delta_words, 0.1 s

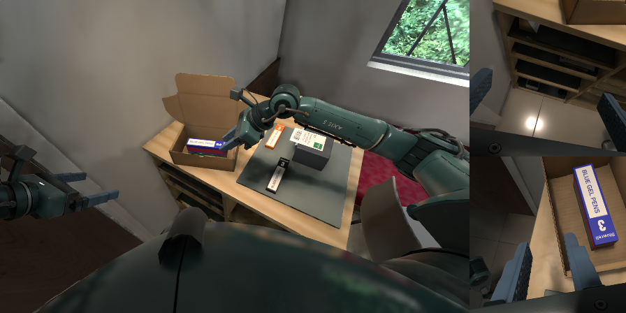R -27 383 373, -66 74 11, 16 0 99, 35. L -351 396 237, 31 71 64, 90 0 -44, 110. Base. Head -12 50. Camera 540, 0 77 64, 100 0 0

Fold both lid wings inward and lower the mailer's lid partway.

R right 0 L right 0 tipaway 0 B499496473
